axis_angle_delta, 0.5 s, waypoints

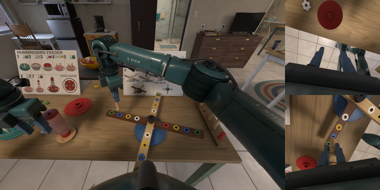R 463 134 1046, 0 0 -100, -86 -51 0, 17. L 296 351 1043, 0 0 -100, 10 -100 0, 48. Base. Camera 114 4 1355, 77 3 -64, 4 -100 0

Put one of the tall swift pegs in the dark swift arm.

right position: 0.0 0.2 -0.4; rotation: 0.95 -0.23 0.23 0.2; gripper: 0.0
left position: 0.0 -0.1 -0.1
base: 0.0 0.0 0.0
